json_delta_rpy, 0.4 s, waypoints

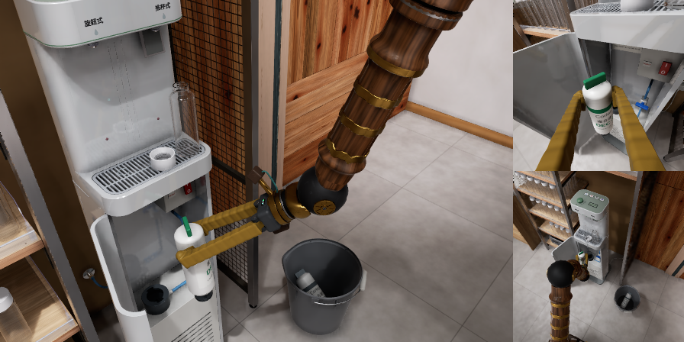R 896 412 741, 65 53 -55, 62 -78 -1, 63. Camera 336 759 1403, 58 -56 -59, -70 -72 0

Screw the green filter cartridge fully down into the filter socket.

{"arm": {"position": {"x": 56.6, "y": 0.8, "z": -80.0}, "rotation": {"roll": 2.2, "pitch": -3.5, "yaw": 14.9}, "grip": 0.39}}
